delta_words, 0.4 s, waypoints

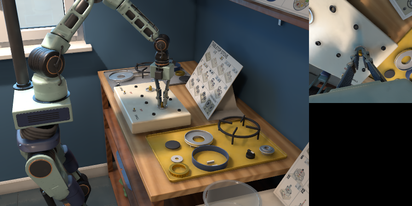R 30 737 1517, 1 100 0, 92 -1 -38, 13. Base. Camera 1667, 0 44 90, 100 1 0

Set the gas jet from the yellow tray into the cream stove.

R right 1 cw 50 close 13 B500500500
